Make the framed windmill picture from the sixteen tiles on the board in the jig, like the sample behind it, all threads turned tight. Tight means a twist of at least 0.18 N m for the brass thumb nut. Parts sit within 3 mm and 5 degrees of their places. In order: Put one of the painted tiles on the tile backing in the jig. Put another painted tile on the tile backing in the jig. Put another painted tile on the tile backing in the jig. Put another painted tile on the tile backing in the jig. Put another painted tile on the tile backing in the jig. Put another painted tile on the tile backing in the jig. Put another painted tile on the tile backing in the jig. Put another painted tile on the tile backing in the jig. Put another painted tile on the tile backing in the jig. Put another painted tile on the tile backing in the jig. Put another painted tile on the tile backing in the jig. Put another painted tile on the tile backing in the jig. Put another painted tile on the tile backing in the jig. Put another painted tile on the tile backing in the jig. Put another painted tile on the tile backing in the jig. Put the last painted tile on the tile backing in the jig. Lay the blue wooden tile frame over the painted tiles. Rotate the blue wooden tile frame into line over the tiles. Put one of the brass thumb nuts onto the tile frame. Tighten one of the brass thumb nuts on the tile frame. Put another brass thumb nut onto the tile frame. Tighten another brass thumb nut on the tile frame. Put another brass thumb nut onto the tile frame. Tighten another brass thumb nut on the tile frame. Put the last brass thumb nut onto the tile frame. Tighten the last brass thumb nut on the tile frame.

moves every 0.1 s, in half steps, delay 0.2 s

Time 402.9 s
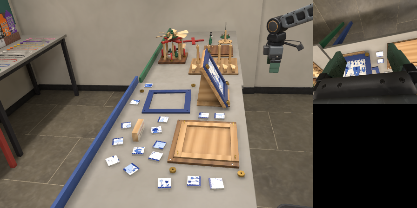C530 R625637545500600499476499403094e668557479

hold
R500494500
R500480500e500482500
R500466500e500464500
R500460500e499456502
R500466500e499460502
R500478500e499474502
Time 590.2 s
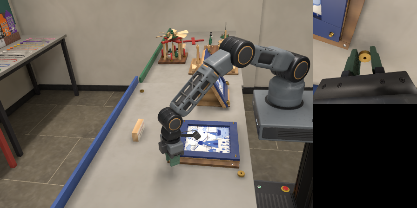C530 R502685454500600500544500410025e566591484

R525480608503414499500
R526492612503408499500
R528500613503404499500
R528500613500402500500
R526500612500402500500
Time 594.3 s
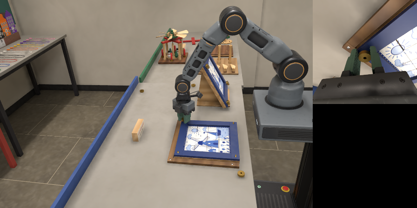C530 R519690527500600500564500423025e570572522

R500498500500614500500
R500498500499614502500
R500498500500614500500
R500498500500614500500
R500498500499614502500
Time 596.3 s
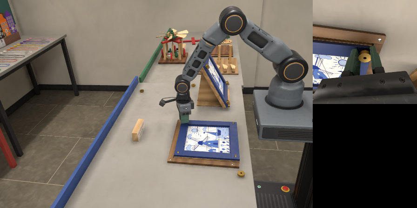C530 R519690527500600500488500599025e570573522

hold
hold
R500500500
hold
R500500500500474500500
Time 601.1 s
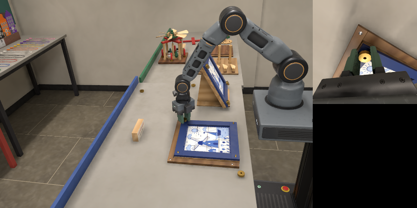C530 R519690527500600500592500539026e570573522

R500500500499620502500
R500500500499620502500
R500500500500620500500
R500500500500620500500
R500500500500622500500
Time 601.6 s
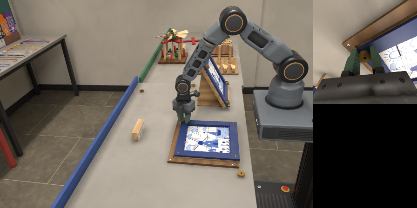C530 R519690527500600500576500435026e570572522

R500500500499622502500
R500500500499620502500
R500500500500620500500
R500500500498620499500
R498500499499618502500
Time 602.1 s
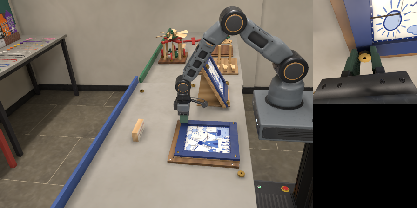C530 R520690527500600500474500403026e570572522

R498500499499620502500
R498500499500620500500
R498500499500620500500
R500500500499620502500
R499500502499620502500
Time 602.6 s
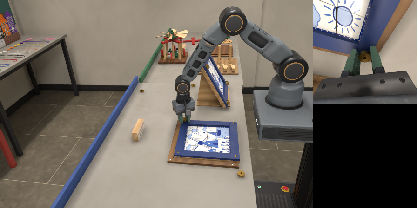C530 R519690527501600500402501480026e570573522

R499500502499620502500
R499500502500620500500
R499500502500620500500
R499500502499620502500
R499500502499594502500
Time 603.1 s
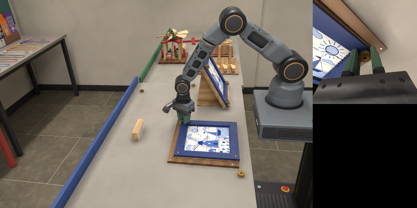C530 R519690527501600500439500579026e570573522

R500500500500546500500
hold
hold
hold
R500500500500500500509
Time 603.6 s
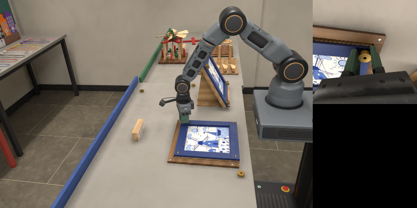C530 R519690527500600500489500599026e570573522

hold
hold
hold
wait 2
R500500500500472500500
R500500500500426500500
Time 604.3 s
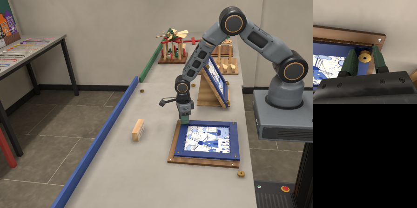C530 R519690527500600500489500599035e570573522

R500500500500394500500
R500498500500382500500
R500498500500380500500
R503500499501380498500
R503500499503380499500
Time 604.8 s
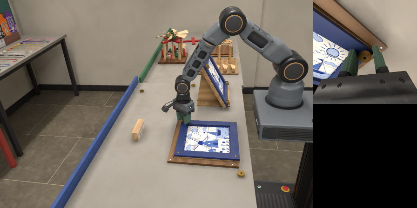C530 R519690527500600500428500570035e570573522

R500500500500380500500
R499500502500380500500
R501500503500380500500
R502500501500380500500
R500500500501382498500
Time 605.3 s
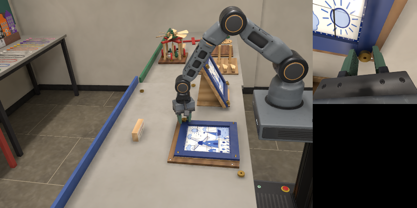C530 R519690527500600500406500466035e570573522

R500500500501382498500
R500500500500380500500
R499500502500380500500
R499500502500380500500
R500500500500380500500
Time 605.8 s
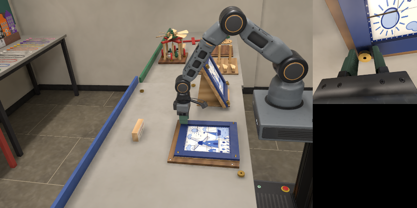C530 R520690527500600500489500401035e570572522

R500500500500380500500
R500500500502380501500
R499500502502380501500
R500498500501380498500
R500498500501380498500
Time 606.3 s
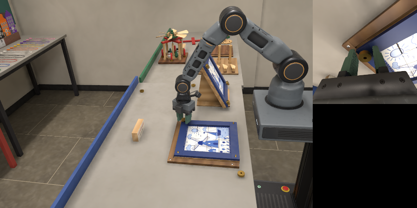C530 R519690527500600500585500447035e570573522

R498500499500380500500
R498502499500382500500
R500500500500380500500
R500500500500380500500
R500500500500406500500
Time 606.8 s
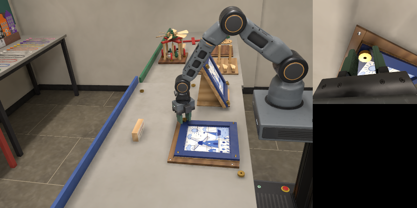C530 R519690527500600500585500552035e570573522

R500500500500456500500
R500500500500488500500
hold
hold
R500500500500502500489
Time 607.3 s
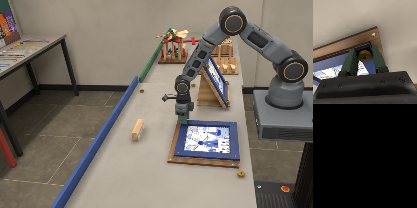C530 R519690527500600500536500593035e570573522

hold
hold
hold
hold
hold
R500500500500526500500
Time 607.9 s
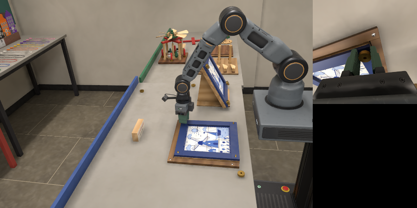C530 R519690527500600500536500593026e570573522

R500500500500574500500
R500500500500608500500
R500500500500618500500
R500500500500620500500
R500500500500620500500
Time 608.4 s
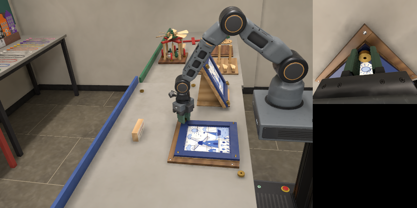C530 R519690527500600500581500558026e570573522

R500500500499620502500
R500500500499620502500
R500500500500620500500
R500500500500620500500
R500500500500620500500
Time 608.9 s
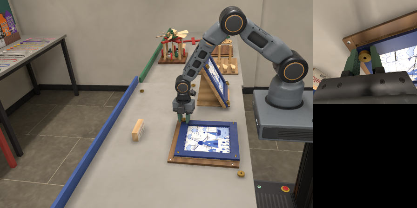C530 R519690527500600500588500453026e570573522

R500500500500618500500
R500500500499620502500
R500500500499620502500
R500500500500620500500
R500500500500620500500
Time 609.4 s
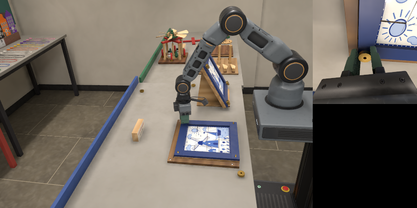C530 R520690527500600500497500400026e570573522

R500500500499620502500
R498500499499620502500
R498500499498620499500
R498500499499620502500
R498500499499620502500
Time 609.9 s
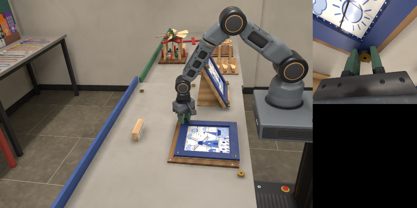C530 R519690527500600500409500459026e570573522

R500500500499620502500
R499500502500620500500
R499500502500620500500
R499500502499620502500
R499500502499620502500
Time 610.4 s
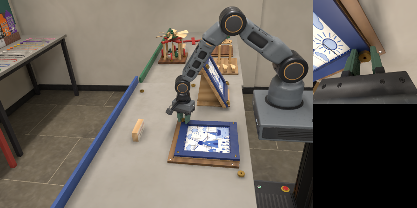C530 R519690527500600500423500564026e570573522

R499500502500594500500
R500500500500546500500
hold
hold
R500500500500500500509
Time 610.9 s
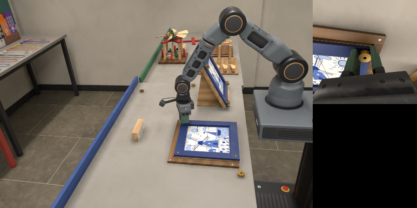C530 R519690527500600500489500599026e570573522

hold
hold
hold
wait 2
R500500500500492500500
R500500500500450500500
